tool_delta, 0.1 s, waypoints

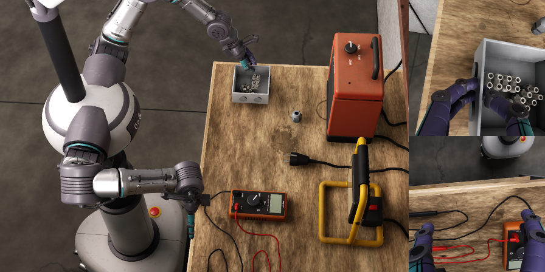R -105 1370 689, 0 100 0, 11 0 99, 83, tips 0 -50 96, 8 49 97, -8 49 97. L 51 1429 1179, 50 85 -18, -10 -14 -98, 0, tips 0 5 95, 8 -2 96, -8 -4 96. Camera 1492, -5 83 55, 100 6 0

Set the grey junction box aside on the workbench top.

R500500500 L499499502500499499501t500473477i500522484m500522485
